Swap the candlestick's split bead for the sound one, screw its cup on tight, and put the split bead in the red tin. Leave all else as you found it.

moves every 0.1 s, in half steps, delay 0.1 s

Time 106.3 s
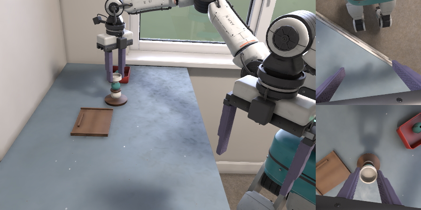C531 R466615485498600501572501569045e540535484 L553594349500600500570500428128e610543304

R502528500497590496500
R502530500497588496500
R502530500500586498500
R502530500500582498500
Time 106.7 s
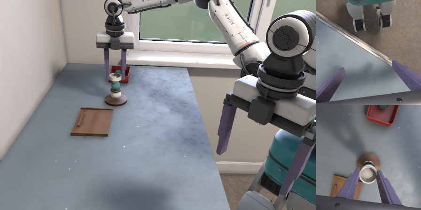C531 R466615485499600500600501509045e539531478 L553594349500600500570500428128e610543304

R502530500498576498500
R502530500497568496500
R502528500497560496500
R502526500500550498500
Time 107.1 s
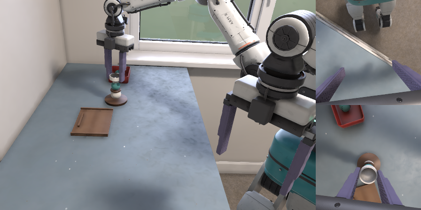C531 R466616485499600501589501454045e537528473 L553594349500600500570500428128e610543304

R502524500500540498500
R502522500500524498500
hold
R502522500
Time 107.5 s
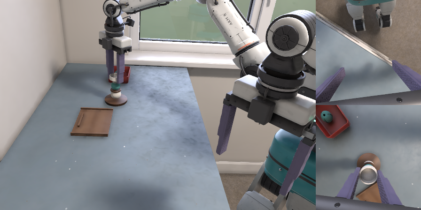C531 R466616485499600501573501432045e536527470 L553594349500600500570500428128e610543304

R502522500498504498500
hold
R502522500498504498536
R502518500
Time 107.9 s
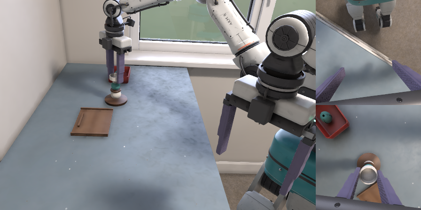C531 R466616485499600501573501431045e536527470 L553593349500600500570500428128e610543304

R502514500
R500508500
R500492500
R500488500
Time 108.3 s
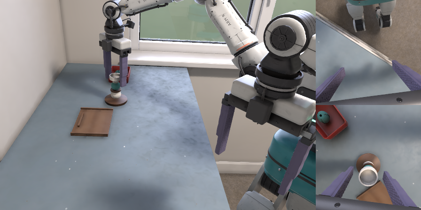C531 R466618485500600500572500430081e536527471 L552594349500600500570500428128e610543304

R500488500
R500482498
R500472498
R500454500
